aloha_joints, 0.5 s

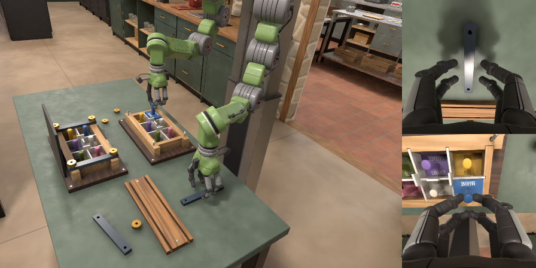R joints -22 -41 76 72 129 136 -119, 377 -80 112, 0 0 -100, -1 -100 0, 13, tips 19 -15 146, 18 13 146, -18 6 144, -18 -6 144. L joints 27 2 21 82 131 133 14, 444 382 37, 0 0 -100, 1 100 0, 42, tips 19 29 147, 18 -29 146, -18 -29 147, -18 29 146. Torso joints 829. Base. Camera 882 907 697, -51 -66 -55, -82 56 9
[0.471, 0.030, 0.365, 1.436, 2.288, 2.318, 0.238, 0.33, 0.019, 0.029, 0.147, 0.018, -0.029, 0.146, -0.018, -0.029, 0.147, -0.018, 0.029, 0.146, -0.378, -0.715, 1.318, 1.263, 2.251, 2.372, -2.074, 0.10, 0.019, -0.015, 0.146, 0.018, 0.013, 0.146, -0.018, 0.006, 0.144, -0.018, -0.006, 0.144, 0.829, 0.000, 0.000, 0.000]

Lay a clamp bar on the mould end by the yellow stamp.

[0.471, 0.027, 0.357, 1.440, 2.299, 2.299, 0.251, 0.33, 0.019, 0.027, 0.147, 0.018, -0.027, 0.146, -0.018, -0.027, 0.147, -0.018, 0.027, 0.146, -0.380, -0.709, 1.303, 1.266, 2.261, 2.358, -2.063, 0.00, 0.019, -0.006, 0.142, 0.018, 0.000, 0.141, -0.018, -0.002, 0.140, -0.018, 0.002, 0.140, 0.829, 0.000, 0.000, 0.000]
